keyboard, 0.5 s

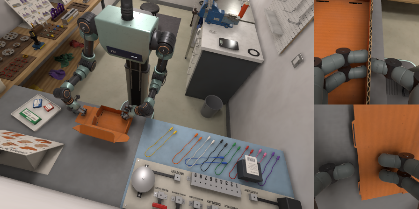R -458 1057 591, 22 97 -5, 95 -22 -24, 29, tips 0 -24 129, 12 22 130, -12 23 131. L -145 1000 584, -71 67 23, 23 -9 97, 0, tips 0 10 129, 12 -5 130, -12 -5 130. Base. Camera 1914, 8 83 56, 99 -10 0

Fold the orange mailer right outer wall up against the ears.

R> d14 r1 s4 index 0 2 1 L> f6 w2 k2 j1
